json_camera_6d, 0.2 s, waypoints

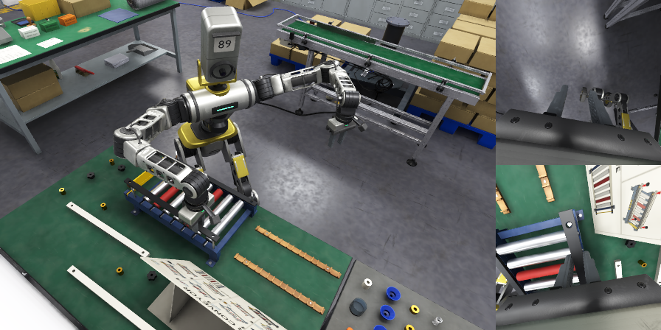R -160 194 981, -9 68 73, -55 58 -61, 19. L 360 -92 1256, -5 70 71, -88 31 -36, 39. Base. Camera 997, 5 -70 -71
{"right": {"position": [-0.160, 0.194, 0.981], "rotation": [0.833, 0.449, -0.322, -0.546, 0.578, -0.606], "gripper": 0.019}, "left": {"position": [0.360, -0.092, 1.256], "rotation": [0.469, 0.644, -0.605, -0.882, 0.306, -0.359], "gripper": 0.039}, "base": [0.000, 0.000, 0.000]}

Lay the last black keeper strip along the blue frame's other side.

{"right": {"position": [-0.160, 0.198, 0.984], "rotation": [0.833, 0.451, -0.321, -0.546, 0.577, -0.607], "gripper": 0.000}, "left": {"position": [0.360, -0.092, 1.256], "rotation": [0.469, 0.644, -0.605, -0.882, 0.306, -0.359], "gripper": 0.039}, "base": [0.000, 0.000, 0.000]}
